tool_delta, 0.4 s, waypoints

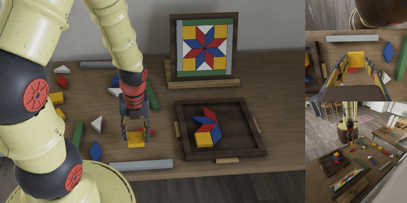R -57 789 650, 0 100 0, -100 0 -10, 54. Base. Camera 870, 0 70 72, 100 0 0

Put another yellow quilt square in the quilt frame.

R427373495500500501494 B500500500
